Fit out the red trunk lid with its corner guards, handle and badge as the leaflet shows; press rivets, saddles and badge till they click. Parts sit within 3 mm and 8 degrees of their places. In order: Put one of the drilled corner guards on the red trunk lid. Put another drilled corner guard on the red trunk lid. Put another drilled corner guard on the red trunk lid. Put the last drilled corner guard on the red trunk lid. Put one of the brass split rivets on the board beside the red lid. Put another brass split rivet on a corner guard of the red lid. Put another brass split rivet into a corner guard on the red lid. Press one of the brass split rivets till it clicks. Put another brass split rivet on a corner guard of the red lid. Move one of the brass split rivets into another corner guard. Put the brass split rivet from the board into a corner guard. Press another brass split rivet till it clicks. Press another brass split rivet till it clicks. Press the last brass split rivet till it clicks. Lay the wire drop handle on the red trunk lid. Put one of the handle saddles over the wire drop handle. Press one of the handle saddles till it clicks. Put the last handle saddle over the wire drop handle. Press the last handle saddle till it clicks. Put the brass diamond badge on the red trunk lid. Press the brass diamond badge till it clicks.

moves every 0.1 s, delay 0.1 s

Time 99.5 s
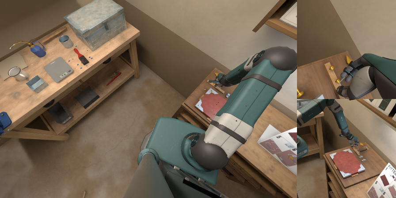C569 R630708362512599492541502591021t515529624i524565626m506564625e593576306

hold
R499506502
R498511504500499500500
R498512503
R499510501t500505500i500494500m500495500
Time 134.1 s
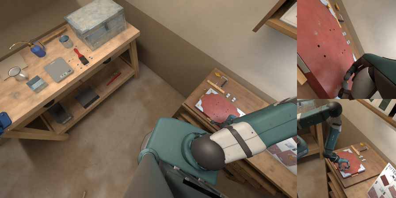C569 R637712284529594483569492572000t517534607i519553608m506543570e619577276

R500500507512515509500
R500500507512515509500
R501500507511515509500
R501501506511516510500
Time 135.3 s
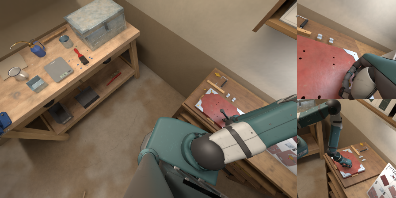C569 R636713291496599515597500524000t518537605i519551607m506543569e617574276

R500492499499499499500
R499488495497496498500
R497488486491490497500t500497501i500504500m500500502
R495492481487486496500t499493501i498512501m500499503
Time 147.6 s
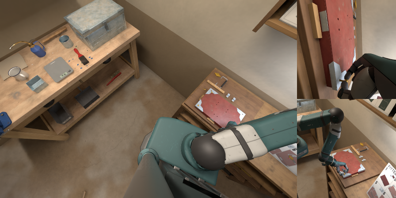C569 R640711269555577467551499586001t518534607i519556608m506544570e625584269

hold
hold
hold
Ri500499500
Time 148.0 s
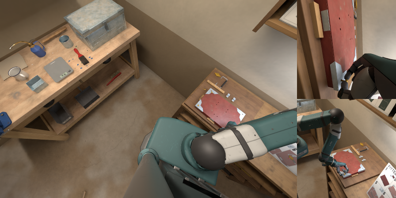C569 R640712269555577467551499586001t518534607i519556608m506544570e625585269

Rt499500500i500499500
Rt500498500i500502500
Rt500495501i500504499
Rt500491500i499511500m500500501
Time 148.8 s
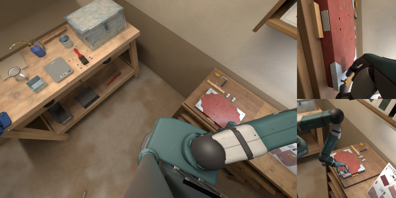C569 R640712269555577467551499586014t518526607i518566608m506544572e625585269

R499493500501501501500m500500501
R499490499504504504500t499500500
R500491499508510508500
R500494498512515512500
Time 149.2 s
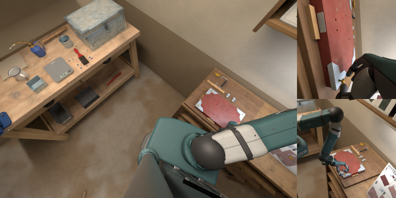C569 R640709269553579468554499584013t518527606i518566608m506544574e624581268

R500495498514519515500
R500496498515520515500
R500496498515521515500
R500497498511517511500
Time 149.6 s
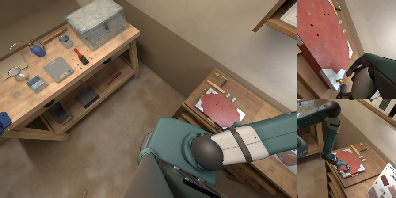C569 R639708269524594476577496564013t517527606i518566608m506544574e620570264

R500498499505508506500
R500499500501502502500
hold
hold
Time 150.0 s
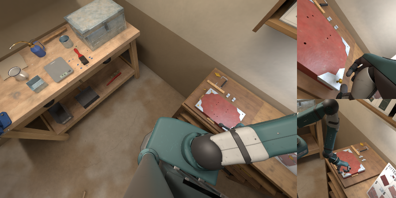C569 R638707269514597481584499555013t517527606i518566608m506544574e619568263

R493498529509502501500
R486497559518505503500
R482498572521506505500
R481499573522506507500
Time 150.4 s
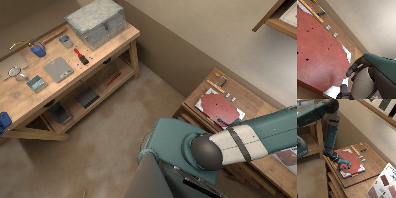C569 R635706281512599492586494551013t517527606i518566608m506544574e616568271

R482500573522506508500
R482501574522506510500
R481502574521507511500
R481502571520507512500
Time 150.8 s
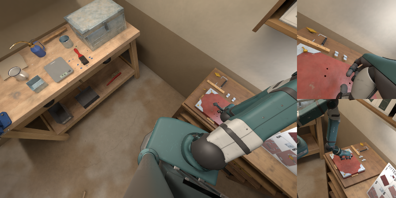C569 R628706312500597523591490540013t517527606i518566608m506544574e607570289

R483505563518507512500
R486507553515506511500
R490507536510504507500
R494505519506502504500
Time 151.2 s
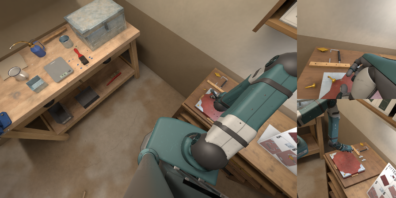C569 R620708341487587548596499528013t517527606i518566608m506544574e598577303

R497503508
hold
hold
hold
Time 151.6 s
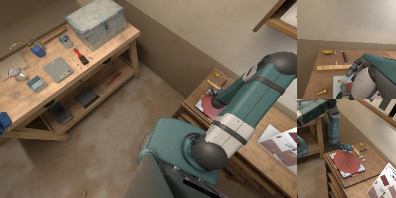C569 R619709344486585551596500527013t517527606i518566608m506544574e598579304

R500509499503503501500
R500516499506505502500t501505500i500495500
R500512500505504501500
R500504500i500495500
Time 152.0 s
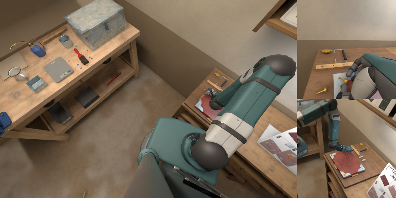C569 R619713344486582556597500523010t517529606i518564608m506544574e599583305

Ri501495500
Rt500501500i501495500
Rt500502500i501495500
Rt499503500i500495500
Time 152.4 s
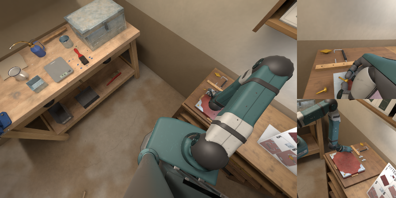C569 R619714344487581557597500523003t518533606i519557608m506544574e599585306

Rt500504500i500495500
Rt500499500i500499500
Rt500500499i500499499m500500498
R500500500m500500497
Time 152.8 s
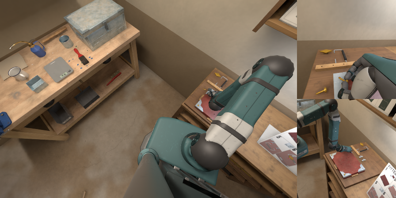C569 R619714344487581557597500523002t518533607i519556608m507544574e599585306

R500498500t500503499i500498499m500500497
R500497499m500500497
R500497496
R500497494500501500500i500499500
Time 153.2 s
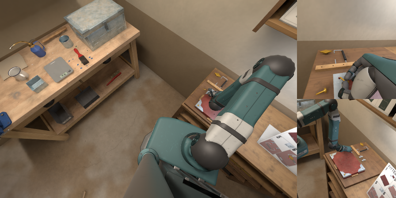C569 R619713343487581557597500522000t518536606i519554607m507544570e599584305

R500497493i500499500
R499497493500501500500t500504501i500497501m500500505
R499498495
Rt500504500i500498500
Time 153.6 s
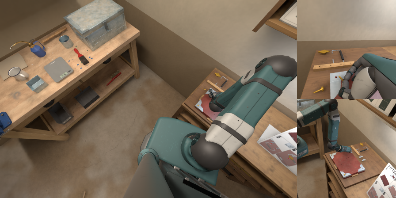C569 R619712341488581557598500521000t518538606i519552608m507544572e600583305

Rt500505500
Rt500501499i500498498m499500500
Rt500501499m500500498
Rm500500497
hold
R500495500497497498500t500499500i500500499
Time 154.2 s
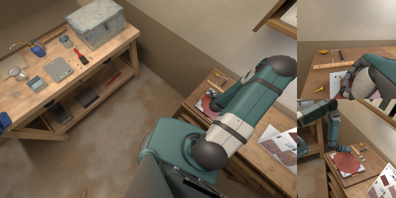C569 R619712341488581557598500521000t517539606i519551608m507544572e600583304

R500488499493493496500t500494501i499507500m500500501
R501486499484484491500t500489500i498514500m500500502
R502489498474473485500t500489501i498514500
R502495498470466483500i499509500m500500502
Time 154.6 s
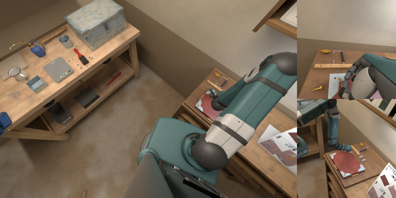C569 R619708340488591540592495538005t517532607i518561607m507544573e597573301

R502500498472465484500t500497500
R501502499479473489500
R500504499488484494500
R500503499495493497500
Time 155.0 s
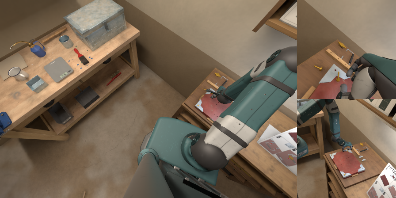C569 R620708337499600503566499575013t517527607i517566607m507544574e595569300

hold
R500500500
hold
Rt500502500i500498500
R499498503505508505500t500505500i500495500
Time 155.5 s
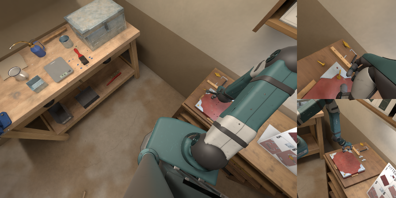C569 R620709337500600500563500577012t517528607i517566607m507544574e595569300

R498494508512520510500
R498493511516524513500i500495500
R497495512515522512500t500502500i500495500
R497499513511514509500i500495500
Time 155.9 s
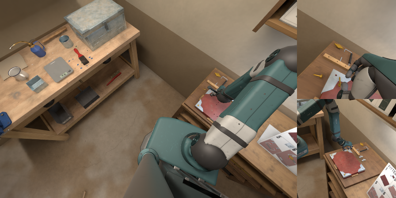C569 R619706342487597522584499555004t517533607i518560608m507544574e595570301

R497502514506506505500t500497500i501495500
R497505513i501495500
R498508510i501495500
R500510506i500495500
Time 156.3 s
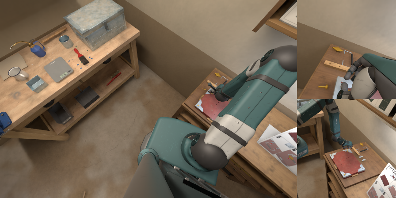C569 R618708347484595527587500550004t517530607i519555608m507544575e594572303

R500511502t500503499i500499499m500500499
R501508499t500501500i500499500m499500500
R501504495t500505500i500499500
R501501493500501500500t500505500
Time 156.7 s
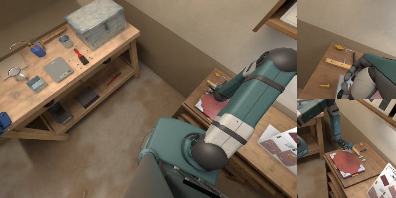C569 R618712347484595527587500550001t517532606i519552608m506544574e595576305

R501500493
R502500494500501500500t500505500
R502500494500501500500t500504500
R502500493500502500500t500504500
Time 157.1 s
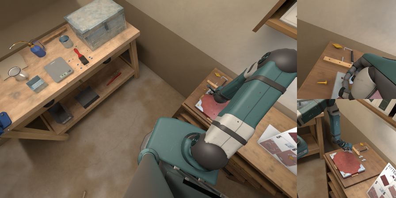C569 R618712345484595527587500549000t517538607i519551608m506544574e596576304

R502500493t500505500
R502500493500501500500t500501499i500498499
R503500493500501500500t501501499m500500498
R503500493500502500500m500500497
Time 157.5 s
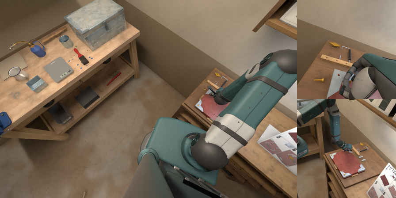C569 R619712342485595528588500547000t517540607i519552608m506544574e597575303

R503500494m500500497
R503500494500501500500t500501499m500500497
R503500494500501500500i500499499
R503499493500502500500
